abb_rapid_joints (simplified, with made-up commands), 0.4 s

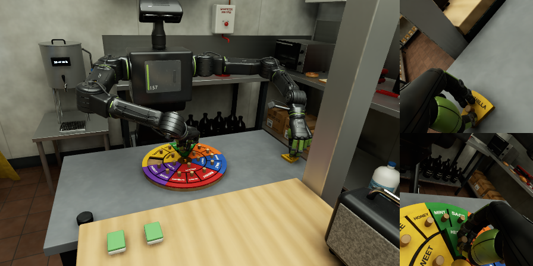R joints 85 18 -96 72 139 -81 -89, 406 8 45, -22 10 -97, -70 68 23, 2, tips 15 38 124, 24 57 126, 6 53 125, -10 43 56, -22 42 51. L joints 91 73 -104 88 97 -38 -9, 535 416 27, 4 -2 -100, -94 34 -4, 12, tips 15 -32 124, 24 -58 125, 6 -61 125, -10 -40 66, -22 -39 60. Torso joints 389. Base. Camera 1225 -246 522, -84 32 -43, 34 94 3
T_ROB_R: MoveAbsJ [85.0,18.0,-96.5,72.3,138.8,-81.0,-88.9], v10, fine, tool0;
T_ROB_R: g_MoveTo 2.4;
T_ROB_R: Set_thumb [15.3,37.7,124.1];
T_ROB_R: Set_index [23.8,56.7,125.7];
T_ROB_R: Set_middle [5.8,53.5,125.0];
T_ROB_R: Set_ring [-10.3,42.7,56.2];
T_ROB_R: Set_little [-22.0,41.7,51.4];
T_ROB_L: MoveAbsJ [90.9,73.4,-103.6,87.5,97.0,-38.0,-9.4], v10, fine, tool0;
T_ROB_L: g_MoveTo 12.4;
T_ROB_L: Set_thumb [15.1,-32.1,124.1];
T_ROB_L: Set_index [23.6,-58.3,125.4];
T_ROB_L: Set_middle [5.9,-60.8,125.0];
T_ROB_L: Set_ring [-10.0,-40.4,66.1];
T_ROB_L: Set_little [-21.7,-38.7,59.8];
Set_torso [388.9];
Set_base [0.0,0.0,0.0];

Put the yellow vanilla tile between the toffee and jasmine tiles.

T_ROB_R: MoveAbsJ [84.8,17.5,-96.3,70.5,138.4,-81.8,-89.8], v20, fine, tool0;
T_ROB_R: g_MoveTo 0.0;
T_ROB_R: Set_thumb [17.8,47.9,121.0];
T_ROB_R: Set_index [22.3,47.9,122.0];
T_ROB_R: Set_middle [5.8,51.5,124.2];
T_ROB_R: Set_ring [-10.7,42.2,55.7];
T_ROB_R: Set_little [-21.3,40.8,52.1];
T_ROB_L: MoveAbsJ [90.7,73.3,-103.7,87.4,97.0,-37.7,-9.4], v10, fine, tool0;
T_ROB_L: g_MoveTo 0.9;
T_ROB_L: Set_thumb [15.2,-38.0,124.2];
T_ROB_L: Set_index [23.7,-50.9,125.3];
T_ROB_L: Set_middle [5.8,-54.4,125.1];
T_ROB_L: Set_little [-21.4,-38.6,59.8];
Set_base [0.0,-0.1,0.0];
